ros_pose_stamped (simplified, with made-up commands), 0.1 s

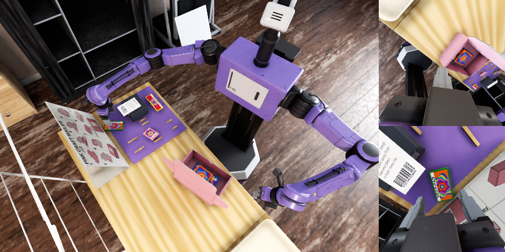R 578 -522 904, -1 2 -100, 77 64 0, 76. L 471 303 1013, 2 -43 -90, 46 -80 39, 0. Base. Camera 841 223 2000, -39 -30 -87, -63 77 2
right_pose: {position: {x: 0.5780, y: -0.5216, z: 0.9039}, orientation: {x: -0.422, y: -0.906, z: -0.005, w: 0.008}}
right_gripper: {position: 0.0760}
left_pose: {position: {x: 0.4713, y: 0.3027, z: 1.0129}, orientation: {x: 0.948, y: 0.233, z: -0.041, w: 0.215}}
left_gripper: {position: 0.0000}
base: {forward: 0.0000, left: 0.0000, turn_left: 0.000}

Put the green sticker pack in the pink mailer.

right_pose: {position: {x: 0.5799, y: -0.5245, z: 0.8790}, orientation: {x: -0.410, y: -0.912, z: -0.002, w: 0.000}}
left_pose: {position: {x: 0.4710, y: 0.3025, z: 1.0130}, orientation: {x: 0.948, y: 0.233, z: -0.041, w: 0.215}}
